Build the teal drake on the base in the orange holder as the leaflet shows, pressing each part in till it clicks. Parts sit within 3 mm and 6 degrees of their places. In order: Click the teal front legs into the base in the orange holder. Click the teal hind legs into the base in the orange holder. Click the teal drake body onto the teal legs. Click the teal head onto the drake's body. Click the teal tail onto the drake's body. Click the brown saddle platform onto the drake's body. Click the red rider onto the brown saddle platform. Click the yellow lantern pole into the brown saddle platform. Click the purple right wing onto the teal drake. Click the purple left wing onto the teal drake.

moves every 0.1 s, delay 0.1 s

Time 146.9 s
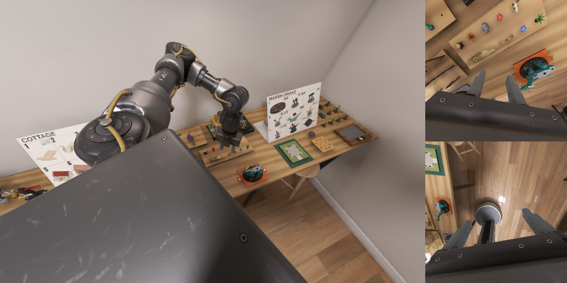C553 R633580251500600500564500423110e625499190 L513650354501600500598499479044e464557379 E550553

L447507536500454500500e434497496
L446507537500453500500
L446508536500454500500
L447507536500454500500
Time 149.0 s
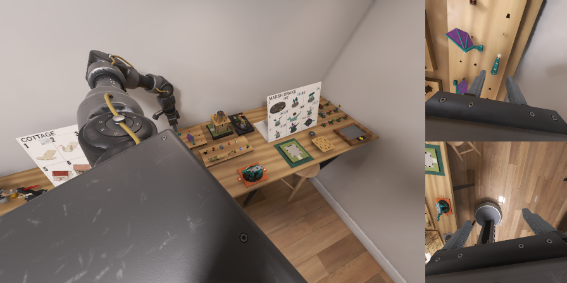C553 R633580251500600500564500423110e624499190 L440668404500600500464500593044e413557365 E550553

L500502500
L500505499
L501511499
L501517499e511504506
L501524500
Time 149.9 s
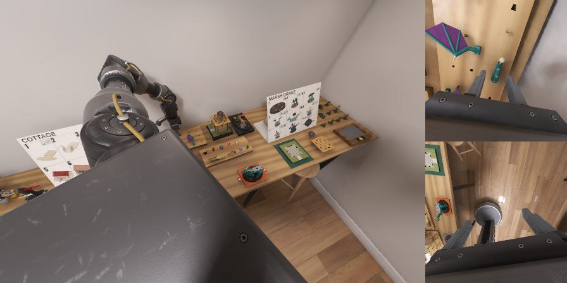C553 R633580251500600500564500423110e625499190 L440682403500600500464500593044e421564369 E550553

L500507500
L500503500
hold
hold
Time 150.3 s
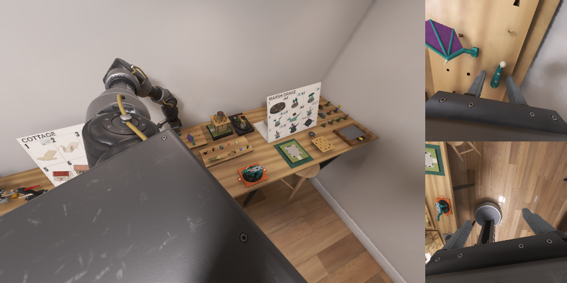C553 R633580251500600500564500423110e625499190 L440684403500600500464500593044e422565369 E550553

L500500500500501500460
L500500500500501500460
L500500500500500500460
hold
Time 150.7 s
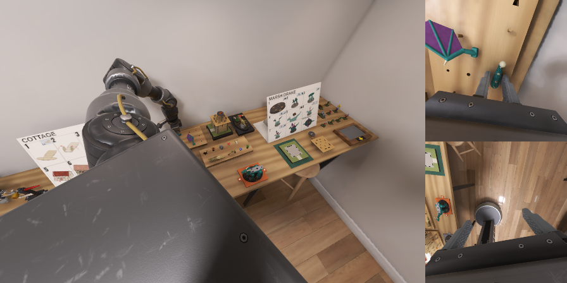C553 R633580251500600500564500423110e625499190 L440684403500600500464500593017e422565369 E550553

hold
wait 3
L500497499
L500493499
L502483499
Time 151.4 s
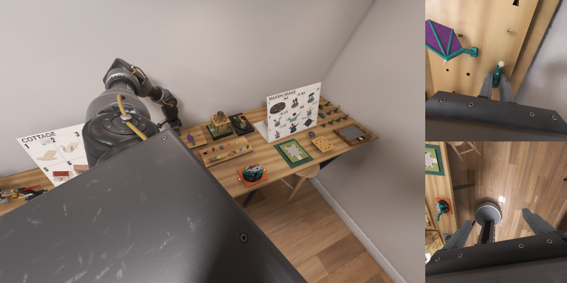C553 R633580251500600500564500423110e625499190 L440684403500600500464500593016e421565369 E550553

L504474498500502500500
L510464495500506500500
L519458490500511500500
L531458484499520500500
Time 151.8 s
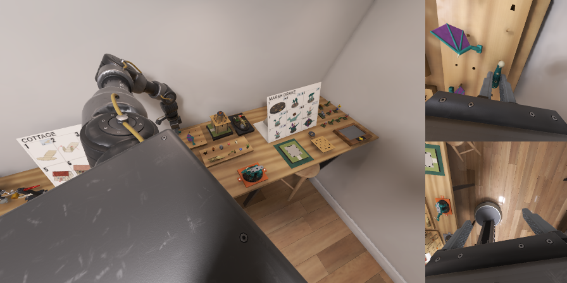C553 R633580251500600500564500423110e625499190 L443673402500600500469500595016e415558366 E550553

L542464479499529500500
L553474475499537500500
L561483471500543500500
L564491469500545500500e534502517
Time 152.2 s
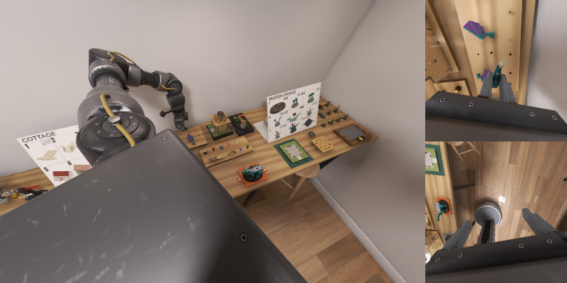C553 R633580251500600500564500423110e625499190 L461660393500600500511500599016e418556368 E550553

L564495469500546500500e543502519
L565497468499546500500e552501520
L565499468499546500500
L565499468500546500500
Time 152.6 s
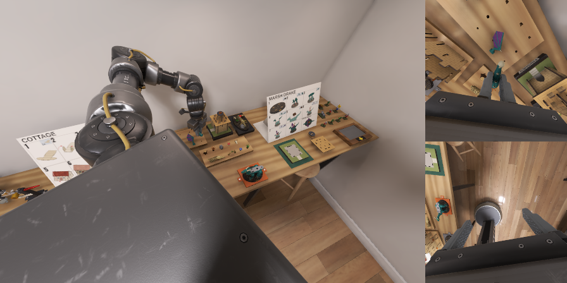C553 R633580251500600500564500423110e625499190 L486657381500600500568500573016e437557376 E550553

L566499468500547499500
L566499468500547499500
L565500468500546500500
L564499468500546500500e572501497
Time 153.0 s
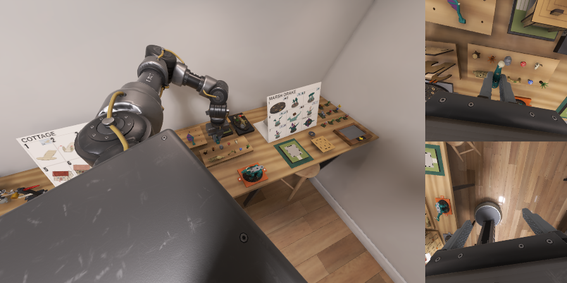C553 R633580251500600500564500423110e624499190 L512657368500600500599500517016e463559379 E550553

L565499468500546500500e572498492
L565499469500546499500e569497487
L565501468501546499500
L564502469501545499500
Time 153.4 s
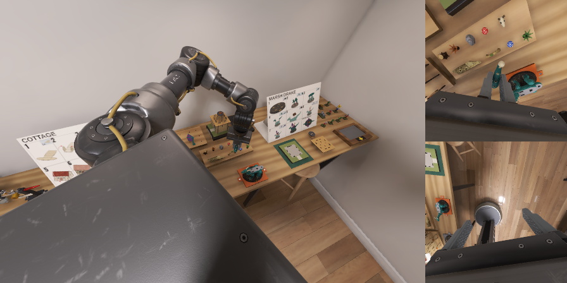C553 R633580251500600500564500423110e625499190 L538658356500600500589500455016e492559374 E550553

L562506469501544500500
L555511473500538500500
L546516477501531500500
L534519484501522499500
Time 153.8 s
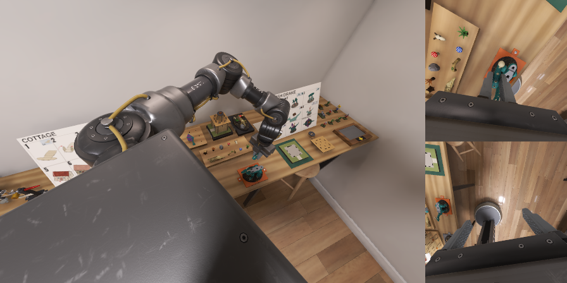C553 R633581251500600500564500423110e624499190 L561661344500600501551501414016e515561362 E550553

L523520489500514499500
L511517495
L504512498
L501507500
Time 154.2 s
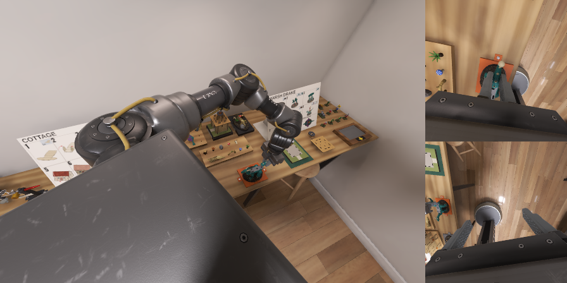C553 R633581251500600500564500423110e624499190 L570668340500600501535501406016e521566356 E550553

L500504500
L500502500
hold
hold
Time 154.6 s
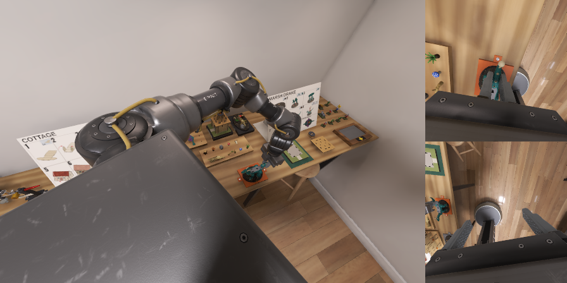C553 R633580251500600500564500423110e625499190 L570670340501600501535501406016e522567356 E550553

hold
L500501500
L500502500501501500500
L500504499
L500505499
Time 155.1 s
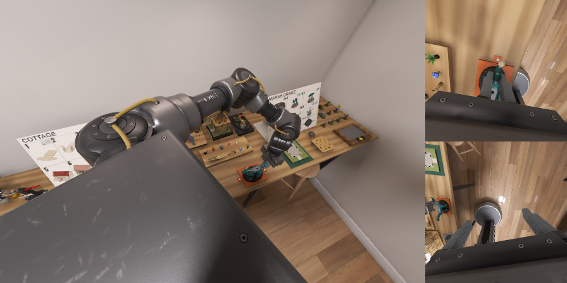C553 R633580251500600500564500423110e625499190 L570671340501600502535501406016e522567356 E550553

L499506500
L499506500
L500509500
L500510500500500499500
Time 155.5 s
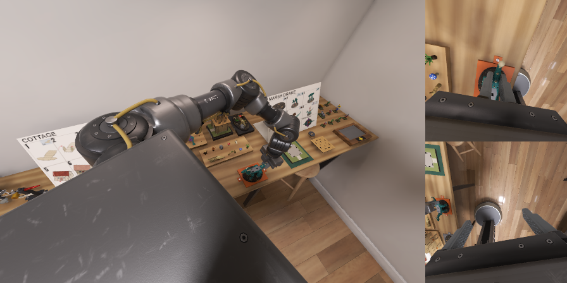C553 R633580251500600500564500423110e625499190 L570673340501600501535501406016e522569355 E550553

L500512500501500498500
L500514500
hold
hold
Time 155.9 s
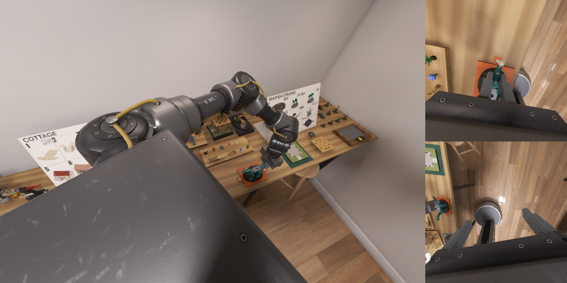C553 R633580251500600500564500423110e626500191 L571673341502600503535502406016e523570356 E550553

L499510500499500500500
L499506500499500501500e502499499
L499502500
L500500500499500501500
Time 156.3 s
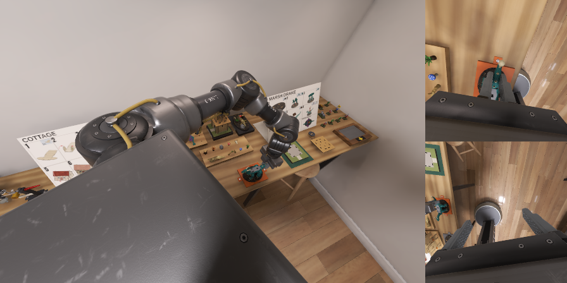C553 R633580251500600500564500423110e625499190 L570673340501600502535502406016e523568355 E550553

hold
hold
hold
hold
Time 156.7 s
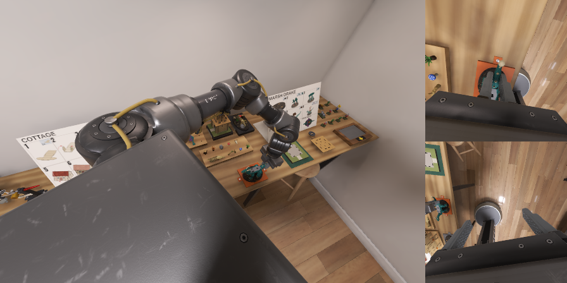C553 R633580251500600500564500423110e625499190 L570673340501600502535501406016e523568355 E550553

hold
L500499500499500501524
hold
L500500500500500500500
hold
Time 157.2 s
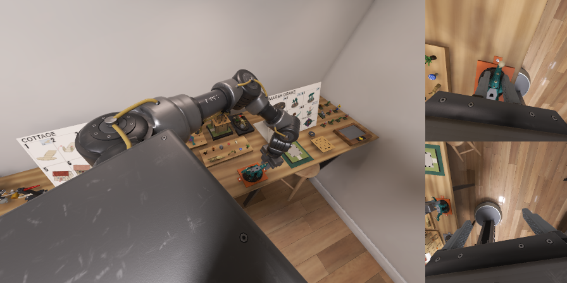C553 R633580251500600500564500423110e624499190 L570673340500600501535501406039e523568355 E550553

L499500500
hold
hold
hold
L500497500500500500508
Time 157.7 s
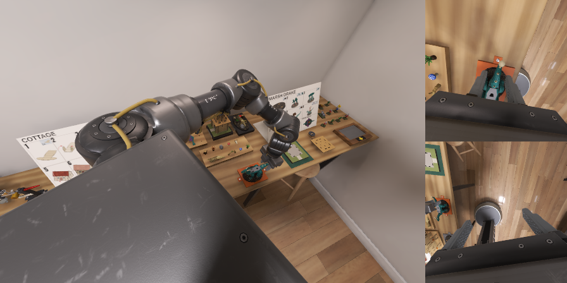C553 R633580251500600500564500423110e625499190 L570673340500600501535501406040e523568355 E550553

L500493500
L498485500500499500500
L493478501500498500500
L485471504500493501500
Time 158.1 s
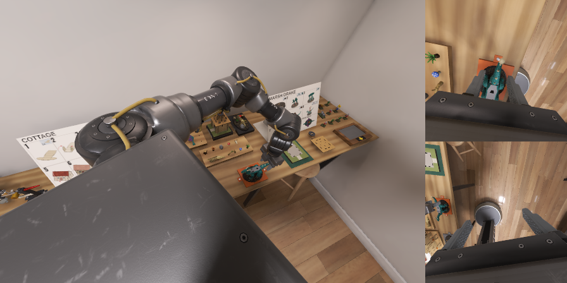C553 R633580251500600500564500423110e624499190 L569667340501600502536501407048e521564357 E550553

L474469507499488502500
L460472511499480503500
L447479515499473503500
L437488518499467504500
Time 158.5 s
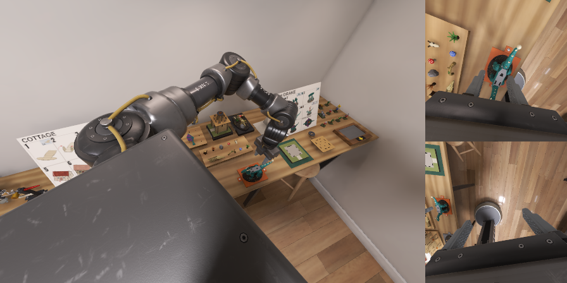C553 R633580251500600500564500423110e624499190 L555656344497600501558502419048e509558367 E550553

L433495519499464505500
L431500519500462506500e443501522
L430502519501462506500e443500518
L430502519501462506500e443500514
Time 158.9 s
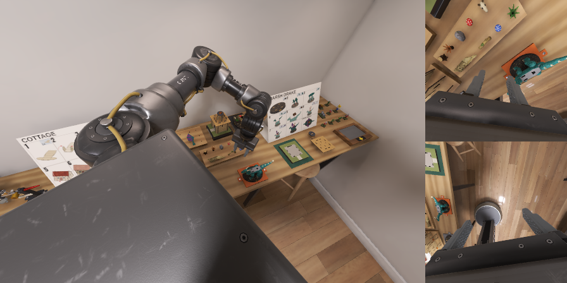C553 R633580251500600500564500423110e625499190 L528655352491600498590507458048e486558376 E550553

L431502519502463507500e440498511
L431502520503463507500
L430502520504462507500
L431502519504462507500
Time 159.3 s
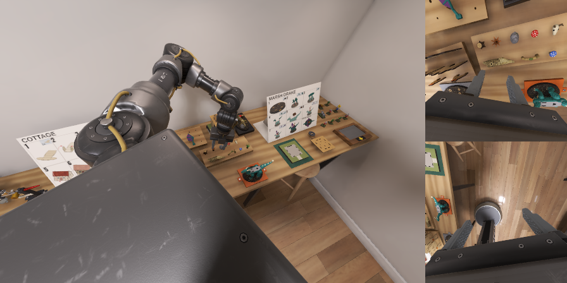C553 R633580251500600500564500423110e625499190 L500656360485599495598516509048e461557379 E550553

L431501519504463507500
L431501520505463508500
L431501520506463508500
L432502519507464508500
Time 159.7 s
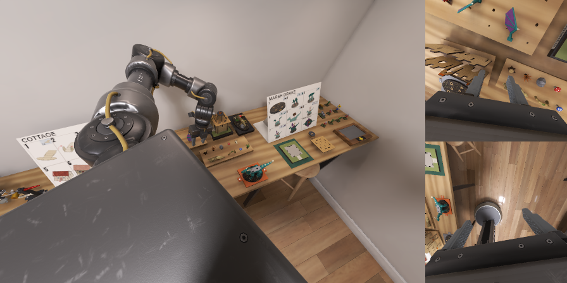C553 R633580251500600500564500423110e625499190 L473657367478597492579523557048e438557376 E550553

L431502519507464509500
L431502519508464509500
L431501520509464509500
L431502520509464509500
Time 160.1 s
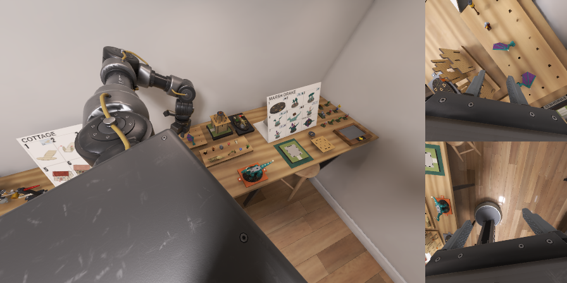C553 R633580251500600500564500423110e625499190 L445658375472595489537522590048e418556368 E550553

L433503520510465509500
L433506519510466510500
L435508518510468510500
L442513517509472508500
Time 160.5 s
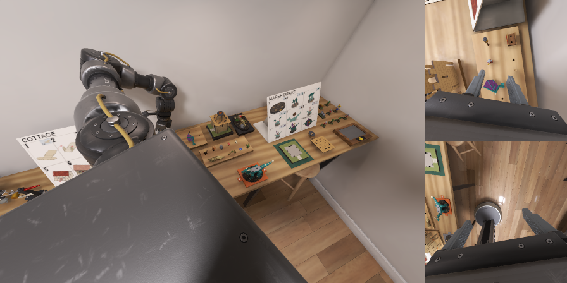C553 R633580251500600500564500423110e625499190 L418660383465593486489511599048e409555363 E550553

L451516515508477507500
L463518511506485505500
L476516507504491503500
L488512504
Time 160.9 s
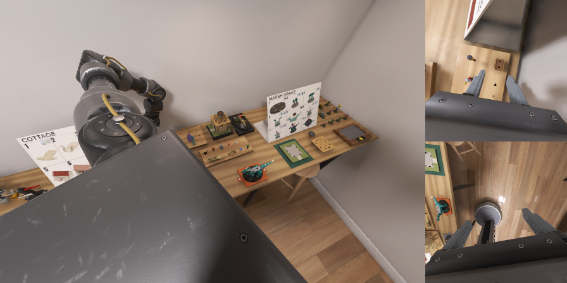C553 R633580251500600500564500423110e625499190 L403666387462591485466501594048e409557362 E550553

L495507502
L499504500
hold
hold
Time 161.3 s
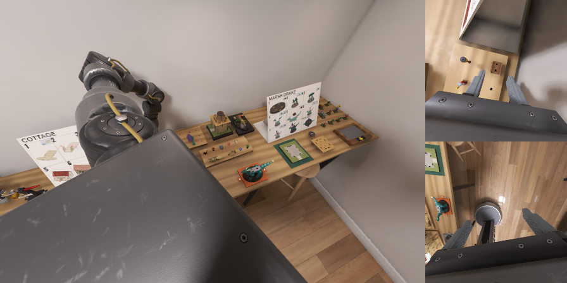C553 R633580251500600500564500423110e625499190 L400669388462591485464500593048e410558363 E550553

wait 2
L500501500
L499504499
L496510498
L494516498
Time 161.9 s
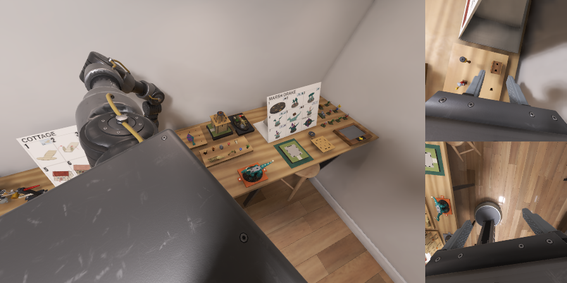C553 R633580251500600500564500423110e625499190 L400670388462591485464500593048e411559364 E550553

L491521497
L490524497501500500500
L491522496
L493519497
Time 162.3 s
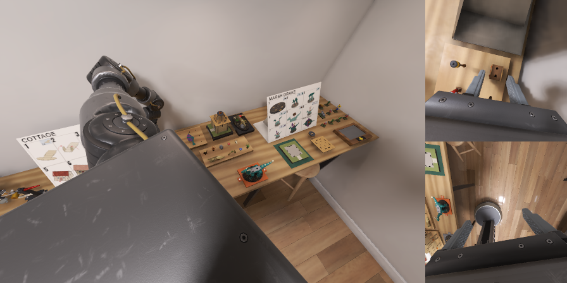C553 R633580251500600500564500423110e625499190 L396679386462591486464500593048e414563365 E550553

L495512498
L497507499
hold
hold
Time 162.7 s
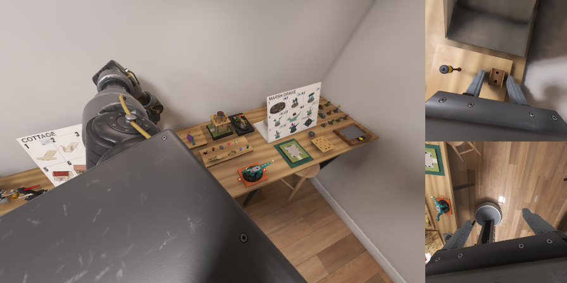C553 R633580251500600500564500423110e625499190 L395683386462591486464500593048e416566366 E550553

hold
L500499500500500500460
L500500500500500500460
L500500500500500500460
L500500499500500500461
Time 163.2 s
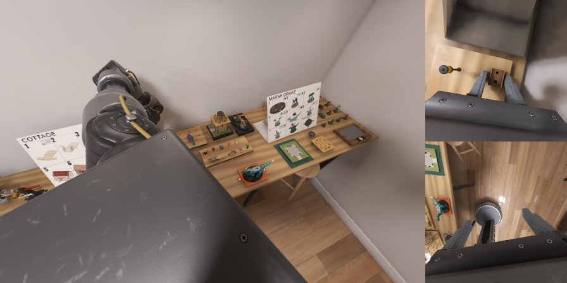C553 R633580251500600500564500423110e625499190 L395683386462591486464500593028e416566366 E550553

hold
hold
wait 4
L500497499
L500493499
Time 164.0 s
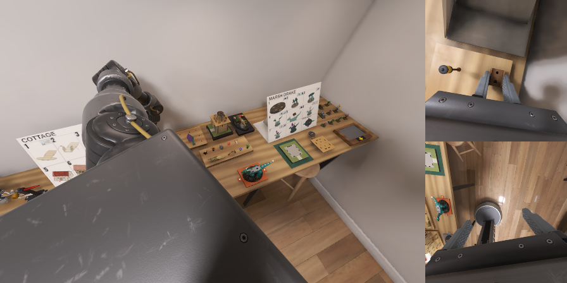C553 R633580251500600500564500423110e625499190 L395683386462591486464499593027e416565366 E550553

L501483499
L503473499500501500500
L509462499499503499500
L517456498498507497500
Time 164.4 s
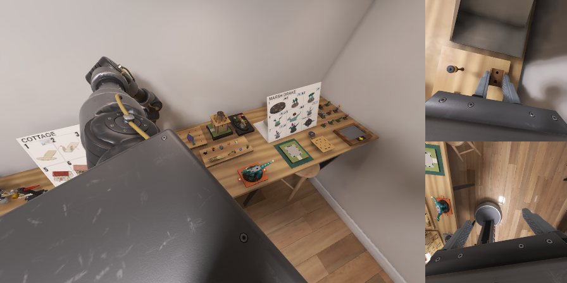C553 R633580251500600500564500423110e625499190 L396675386462592486465500594027e409559363 E550553

L531456497496513494500
L544460494494520492500
L557470492493528490500
L566479491492533488500
